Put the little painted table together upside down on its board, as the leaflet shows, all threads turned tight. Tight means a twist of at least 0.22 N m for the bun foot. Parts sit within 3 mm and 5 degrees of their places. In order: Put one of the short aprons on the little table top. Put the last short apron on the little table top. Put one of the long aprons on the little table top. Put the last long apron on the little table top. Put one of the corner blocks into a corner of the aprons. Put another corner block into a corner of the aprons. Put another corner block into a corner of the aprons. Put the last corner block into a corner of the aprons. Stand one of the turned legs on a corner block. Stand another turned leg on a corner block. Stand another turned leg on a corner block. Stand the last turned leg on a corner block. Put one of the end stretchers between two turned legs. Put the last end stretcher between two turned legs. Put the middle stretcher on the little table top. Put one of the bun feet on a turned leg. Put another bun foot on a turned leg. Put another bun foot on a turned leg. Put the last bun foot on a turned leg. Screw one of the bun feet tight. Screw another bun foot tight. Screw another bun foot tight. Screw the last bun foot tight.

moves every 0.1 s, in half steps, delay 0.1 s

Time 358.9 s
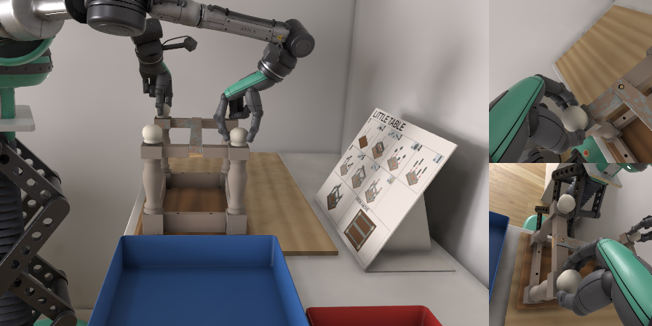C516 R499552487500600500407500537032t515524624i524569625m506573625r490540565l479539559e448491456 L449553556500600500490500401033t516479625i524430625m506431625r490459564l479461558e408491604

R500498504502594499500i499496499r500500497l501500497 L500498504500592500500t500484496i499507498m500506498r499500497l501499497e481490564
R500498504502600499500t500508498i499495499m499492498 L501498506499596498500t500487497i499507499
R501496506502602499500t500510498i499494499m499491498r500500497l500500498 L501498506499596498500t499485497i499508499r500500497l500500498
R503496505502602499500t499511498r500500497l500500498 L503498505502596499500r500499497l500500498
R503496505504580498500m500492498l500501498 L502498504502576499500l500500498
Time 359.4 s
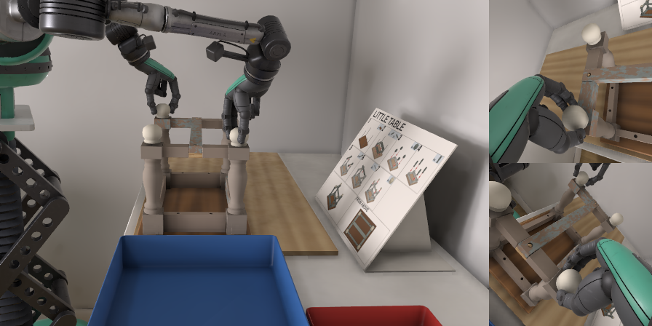C516 R499552488499600499467501594031t517525624i524569625m506573625r490540560l479539555e436494439 L449553556500600500419500441032t517477624i524430625m506431625r490459560l479460554e402488620

R504496505503540497500r500501497l500501498 L500498504499538498500r500499497l500499498
Rl500501498 L502498504499512498500
hold
Lt497486497r500499499l500499499
Rt499506499i500497499m500497499 L502498504500496500500t499493499i499504499m500503499
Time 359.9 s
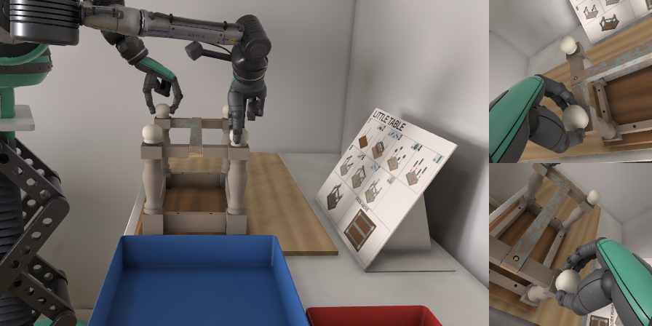C516 R499552488500600500493500600031t517524624i524569625m506572625r490541557l478540552e428496432 L449553556501600500406501465032t517477624i524429626m506431625r490458557l478459552e398488628

R503498503500494500500t499500500i500499500m500500501l500500501 L502498504500492500500t501500500i500501500m500501500r500500501l500500501
R503498501500468500500t500499500i500501500m500501500 L502498504500468500500t500501500i500499500m500499500r500501501l500501501
R504498498497426499500t499499500i499502500m500502500e556478549 L501500502498426501500t500501500i500498500m500498500
R503500497497394499500t499499500i500502500m500502500 L500502500498398501500t500501500i500497500m500497500e540518420
R503500497498382501500t500498500i500503500m500503500e576478588 L501502497501388502500t500501500i500497500m500497500e537516413
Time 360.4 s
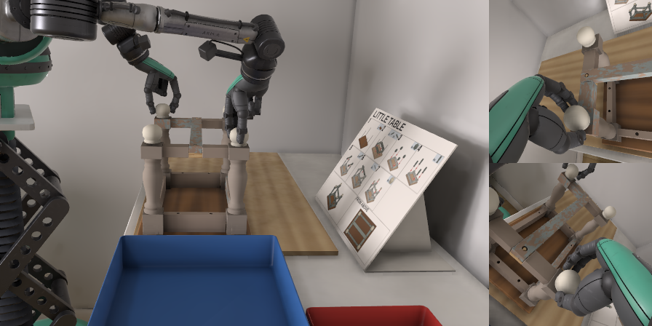C516 R499551488500600499460501591036t517522625i524571626m506574626r490541557l478540553e433495437 L449553556501600499425500434037t516480625i524428626m506429625r490459558l478459552e401489622

R503504497498382501500t500496500i500503500 L501502497501388502500t501502500i500496500m500496500
R504496500500382500500t499497500i500504500m500501500r500500502l500500502 L499496498501388502500t501502499e520508425
R500498500498406501500r500500503l501499502 L497500499501412502500e513494441
R498496501498452501500r500500504l501498503 L497498499500456500500t499500500r500500502l501501502
R498498501498486501500r500500504l501499503 Li500501500r500500504l501502503
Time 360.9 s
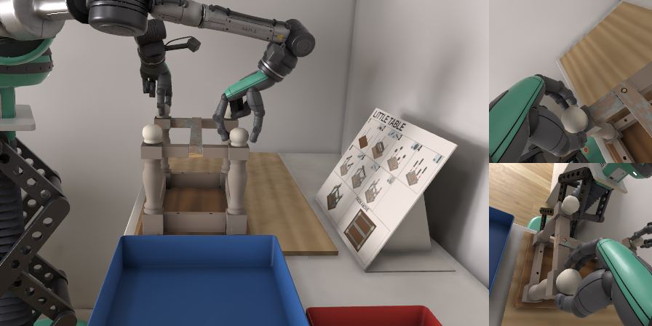C516 R500552487501600500402500522043t516518625i524576626m506576626r490541560l478540554e448491456 L450553556500600500505500400044t517483624i524423626m506425625r490459558l478460552e408492602

Rt499499500r500500504l501499502 Lt498499500r500501503l501501505
Rl500500502
R500500500t499505500i500494500m500494500r500500503l500500503 Lt499495500i500506500m500505500r500501505l500500504
hold
R500500500500504500500t500505500i500494500m500494500 L500498500500504500500t500496500i500507499m500505500
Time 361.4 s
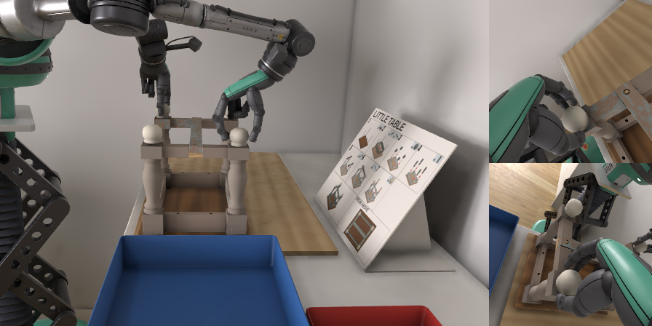C516 R500551487500600500402500520038t515520625i524573626m506574626r490541565l479539559e449492457 L449553556500600500506500400038t515481624i524427626m506427625r491460564l479461559e408492602

R500500500500508500500t500505500i500496500m500499499 L500498500500506500500t500499500i500502500m501500500
R500500500500516500500t500505499i499497499m500496498 L500500500500516500500t500495499i499503499m500501499l500500499
R500500500500530500500t501510498i499496499m500493498r500500497l500501498e491496484 L500500500500530500500t501489498i499505499m500503499r500500497l501500498
R498498501500552500500i499496499m500492498l501500497 L499500503500550500500t501485497i499508498m499506498l501500497e494496529
R497498503502578499500r500500497l501501497 L500498504501574497500r500500497e489504552
